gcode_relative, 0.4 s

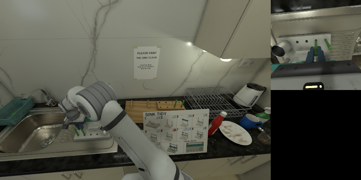R 449 487 995, 1 0 -100, 0 100 0, 11. Base. Camera 10 143 1634, 79 -6 -61, -8 -100 0

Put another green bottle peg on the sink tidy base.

G91 G1 X-0.4 Y-0.2 Z-22.7 A0.0 B0.0 C0.0 S0.0
